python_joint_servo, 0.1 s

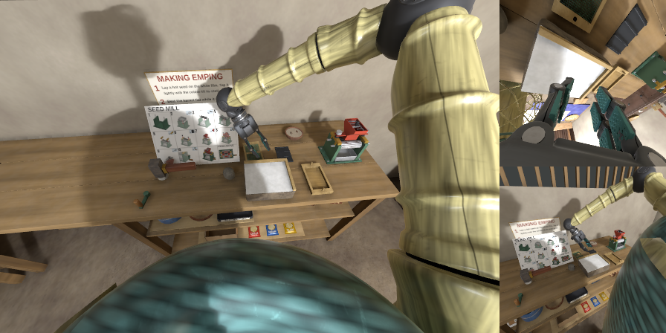R joints 120 2 53 96 122 92 47, 639 42 181, -16 -56 -81, 49 -76 43, 42. Torso joints 631. Camera 126 11 675, 63 10 -77, 15 -99 0
arm.servo_j([2.093, 0.040, 0.927, 1.681, 2.124, 1.604, 0.825])
arm.gripper.move(0.042)
torso.move(0.631)

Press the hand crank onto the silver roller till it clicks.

arm.servo_j([2.052, 0.004, 0.975, 1.657, 2.136, 1.619, 0.714])
